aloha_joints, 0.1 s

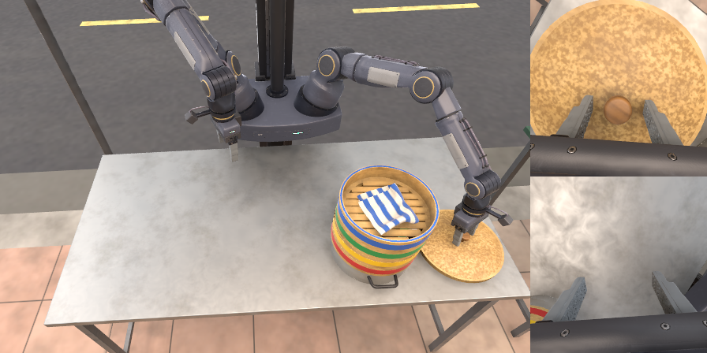R joints 9 15 27 111 151 -65 98, 391 -178 1063, 0 0 -100, -91 -41 0, 80. L joints 34 65 -1 47 -20 46 4, 589 549 803, 17 10 -98, 49 -87 0, 61. Torso joints 566. Base. Camera 1144 -93 1796, -65 2 -76, 6 100 -2
[0.599, 1.134, -0.010, 0.829, -0.353, 0.806, 0.076, 0.55, 0.161, 0.264, 0.469, 1.934, 2.632, -1.131, 1.705, 0.73, 0.566, 0.000, 0.000, 0.000]

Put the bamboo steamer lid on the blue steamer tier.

[0.600, 1.136, -0.009, 0.823, -0.352, 0.810, 0.074, 0.44, 0.161, 0.264, 0.469, 1.934, 2.632, -1.131, 1.705, 0.73, 0.566, 0.000, 0.000, 0.000]
